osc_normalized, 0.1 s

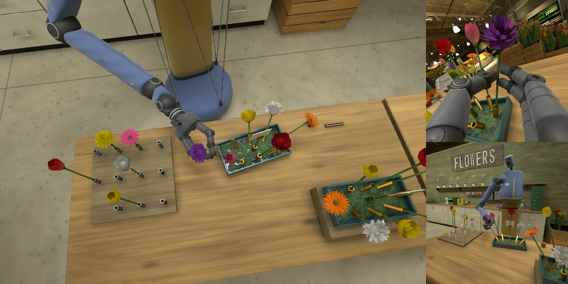R 795 -151 940, 93 36 5, 33 -78 -53, 0, tips 0 -9 177, 15 12 178, -15 12 177. Base. Camera 1036 -212 1711, -33 10 -94, 32 95 -1

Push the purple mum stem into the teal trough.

[0.004, 0.023, -0.041, 0.000, 0.000, 0.000, 0.99, 0.000, 0.000, 0.000, 0.000, 0.000, 0.000, 0.000, 0.000, 0.000, 0.000, 0.000, 0.000]
